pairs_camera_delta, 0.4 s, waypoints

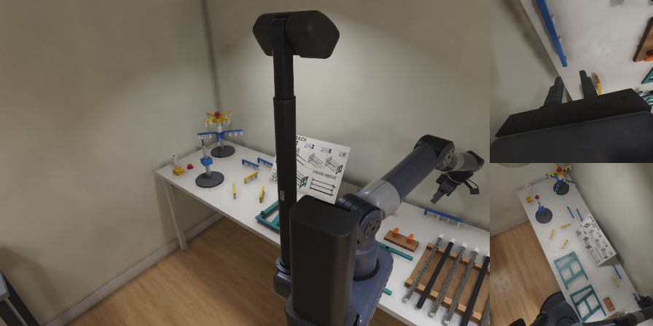R 843 156 1309, -17 72 67, -67 42 -62, 34. Base. Camera 960, -10 -87 -48

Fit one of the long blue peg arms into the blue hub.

position x=+17 y=+22 z=+7 rotation rx=+1.2 ry=+2.4 rz=+1.7 | base forward=+0 left=+0 turn_left=+0.0
